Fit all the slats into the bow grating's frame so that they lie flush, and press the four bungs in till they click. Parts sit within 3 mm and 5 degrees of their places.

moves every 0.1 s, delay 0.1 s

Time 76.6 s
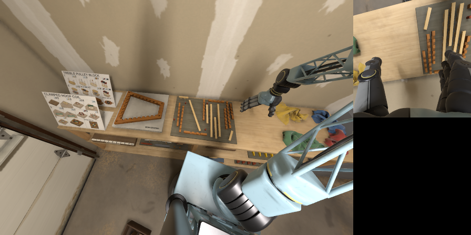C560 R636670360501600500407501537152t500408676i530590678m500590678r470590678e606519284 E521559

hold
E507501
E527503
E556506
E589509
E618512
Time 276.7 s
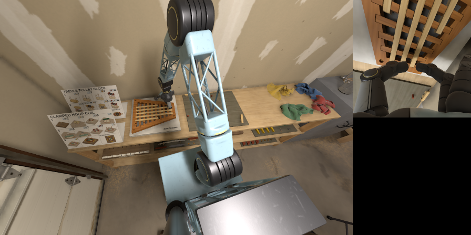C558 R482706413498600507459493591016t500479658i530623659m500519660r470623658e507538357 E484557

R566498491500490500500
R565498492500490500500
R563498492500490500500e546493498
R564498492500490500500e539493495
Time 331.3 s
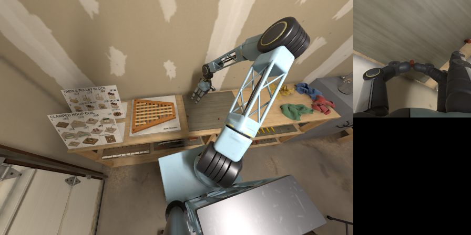C558 R553703434500600500422500438005t500485658i530605673m500513660r470594676e588552360 E484557

R447498463499489501500e479485499
R448500463499489501500e478488500
R448501464499489500500e475489502
R446503464500489500500e472491504
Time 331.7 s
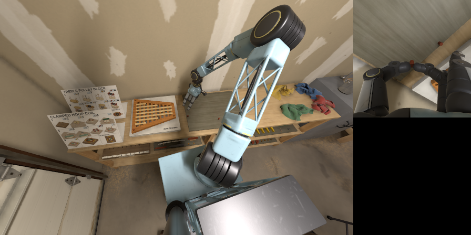C558 R531703419500600500432500426005t500485658i530605672m500513660r470594676e578546361 E484557

R446503464500489500500
R447505463499489501500
R448506464499489501500
R451506466500490500500
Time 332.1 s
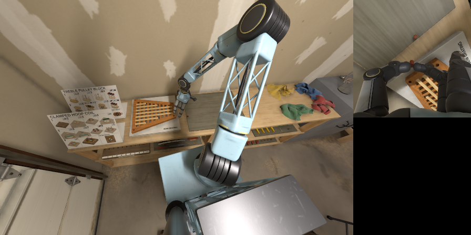C558 R508705404500600500445500416005t500485658i530605672m500513660r470594676e564543363 E484557

R455506469500491500500
R465511476499493500500
R477515484499495500500
R489516492e490511511
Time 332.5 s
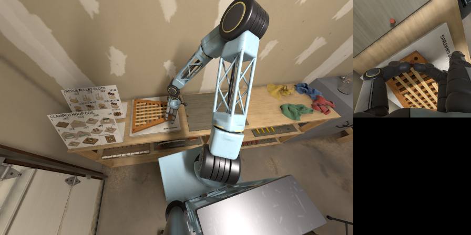C558 R495708394501600499453500411005t500485658i530605672m500513660r470594676e553543365 E484557

R496512497500499501500e497509508
R500507499
hold
R500500500
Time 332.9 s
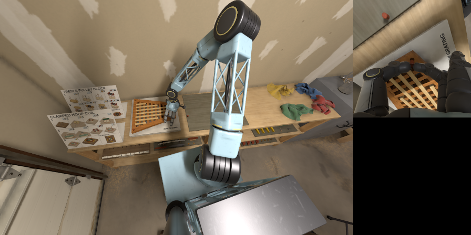C558 R492713393500600499455499411005t500485658i530605672m500513660r470594676e549546369 E484557

hold
hold
R501503500501500499500t500505497m500491496r500501500
R501505499502500499500t500506496m500490495
R501505499
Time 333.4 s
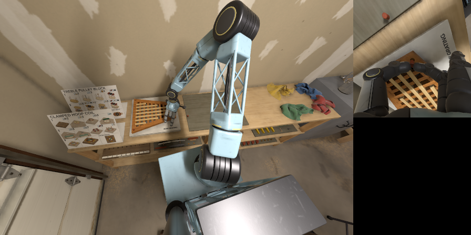C558 R493713393501600500455500411005t500484658i530605672m500513660r470595676e548546369 E484557

R500504500t500507496r500499500
R501504500
R500503500
R499503500
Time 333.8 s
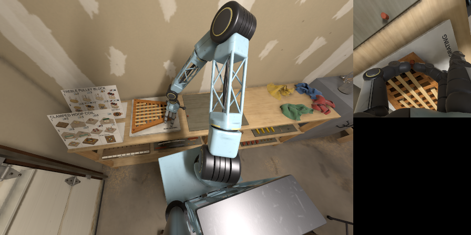C558 R493715392501600501455501411005t500485658i530605672m500513660r470594676e546547369 E484557

R500503499
R500504499
R500505499
R500506499
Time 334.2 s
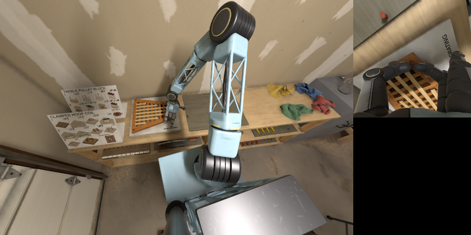C558 R493716392501600501455501411005t500485658i530605672m500513660r470594676e546547370 E484557

R500506499
hold
hold
hold
hold
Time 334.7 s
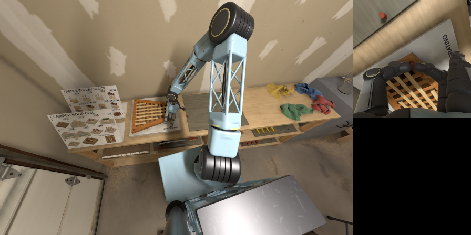C558 R492716392501600501455501411005t500485657i530605672m500514660r470594676e545547370 E484557

hold
R500504501t500510495i500505497m500482491r500504499
Rt500515491m500474484r500504498
R499506501t500516490m500473482r500502499
R499508501i500501499r500499500
R500509500r500498501
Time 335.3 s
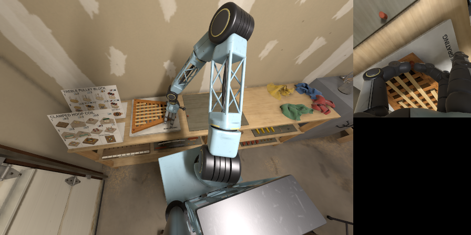C558 R492717393501600501455501411005t500485657i530609670m500514660r470597675e545548370 E484557

R500511500i500499501r500498501
R499512499i500496502
R499513499
R500510499
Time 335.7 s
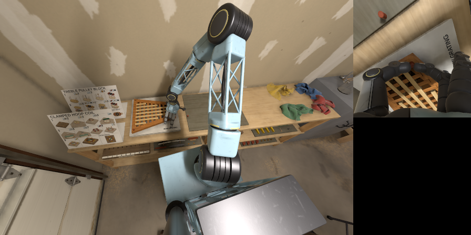C558 R492718393501600501455502411005t500485657i530608670m500514659r470596676e544548371 E484557

R500510499i500496502
Ri500495502m500473484r500499501
hold
Ri500495502
Ri500495502
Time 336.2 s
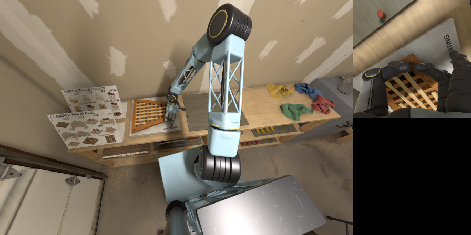C558 R492718393501600501455502411006t500484657i530598675m500513658r470595677e544548371 E484557

Rt500513493i500497501m500479489
R500507499t500505498i500501500m500492497
R500505499t500499500i500503499m500499500
R500501499m500501500
R500496499t500499500
R500489499t500499500m500502500
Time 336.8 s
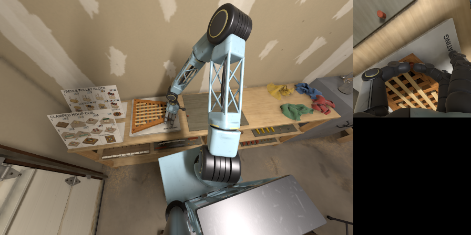C558 R492718392501600501455501411006t500483657i530599675m500513658r470595677e544548371 E484557

R503482500500502500500t500497500i500502499m500504500r500502499
R515479500500508500500i500509495m500504501r500510495
R531479499500515500500t500497501i500516490r500517491
R550484499500523500500i500516490m500502501r500522486e530480478
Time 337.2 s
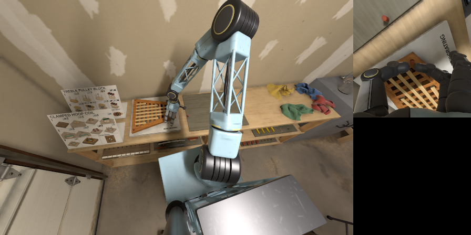C558 R495712392501600501451501413012t500481657i530601674m500516658r470597676e548543367 E484557

R562490499499529500500i500515489r500519487
R567494499499532501500i500511491m500501501
R567495499500533500500i500508493r500508493
R567496498500533500500i500505496
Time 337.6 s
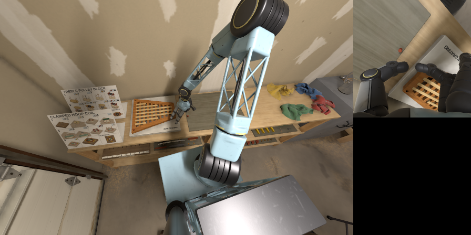C558 R518707391500600500421501438015t500480657i530619661m500518659r470621661e560536357 E484557

R568497499500533500500i500503498
R569499499499533500500r500505496
R568500499499532500500r500505496
R567502499500532499500
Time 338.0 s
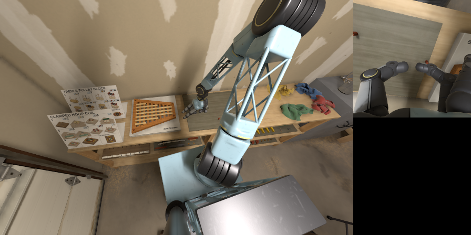C558 R546705390500600500402500482016t500479658i530625657m500518660r470621661e572532348 E484557

R567505499500533499500
R566507498500533499500
R565508498500531500500
R557511499500526500500e528511494
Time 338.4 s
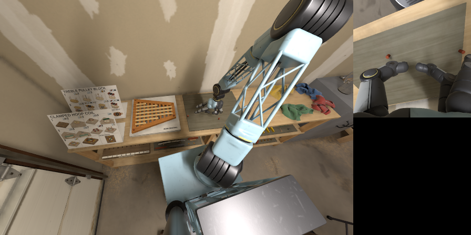C558 R574707389500600500404500529016t500479658i530625657m500518660r470623658e584533343 E484557

R545515499500521500500e523514500
R528521500500514499500e513516510
R515524500500508499500
R505523500500503499500
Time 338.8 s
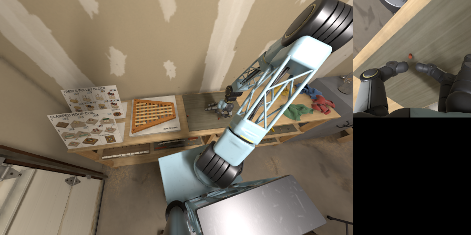C558 R593713389499600500418499558016t500479658i530625657m500518660r470623658e595539342 E484557

R502517500
R499508500
hold
R500500500
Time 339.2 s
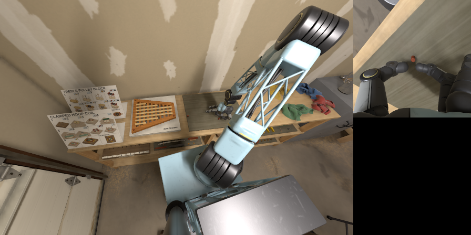C558 R595720389500600500420500560016t500479658i530625657m500518660r470623658e595544348 E484557

hold
hold
hold
R498503500
R497507500
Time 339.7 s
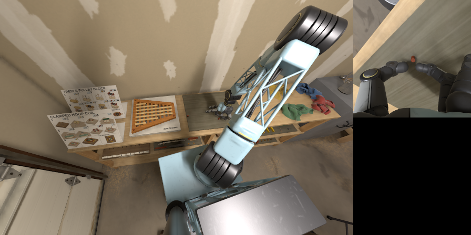C558 R595720389500600500420500560016t500479658i530625657m500518660r470623658e595544348 E484557

R497511500
R498511500
R499509499
R499506500
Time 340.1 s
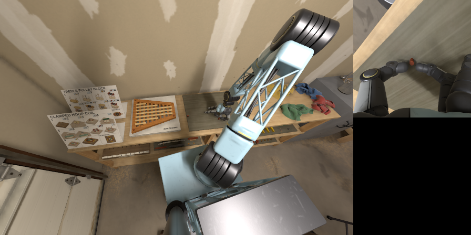C558 R594724389500600500420500560016t500479658i530625657m500518660r470623658e594546351 E484557

hold
hold
Rt500502500m500498500
Rt500505500m500495500
hold
